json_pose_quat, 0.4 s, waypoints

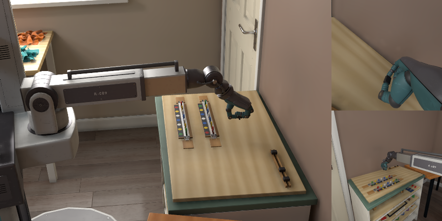R 763 -123 856, 1 1 -100, 97 -24 1, 4, tips 18 31 104, 18 64 105, 7 35 83, -9 30 75, -18 31 67. Base. Camera 72 -1527 1793, 23 84 -50, 96 -29 -3
{"arm": {"position": [0.763, -0.123, 0.856], "rotation": [0.001, 0.787, 0.616, 0.006], "gripper": 0.004, "thumb": [0.018, 0.031, 0.104], "index": [0.018, 0.064, 0.105], "middle": [0.007, 0.035, 0.083], "ring": [-0.009, 0.030, 0.075], "little": [-0.018, 0.031, 0.067]}, "base": [0.000, 0.000, 0.000]}

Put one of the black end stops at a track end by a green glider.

{"arm": {"position": [0.746, -0.015, 0.856], "rotation": [-0.005, 0.790, 0.613, 0.009], "gripper": 0.001, "thumb": [0.018, 0.032, 0.104], "index": [0.018, 0.061, 0.104], "middle": [0.007, 0.035, 0.082], "ring": [-0.009, 0.030, 0.074], "little": [-0.017, 0.032, 0.068]}}
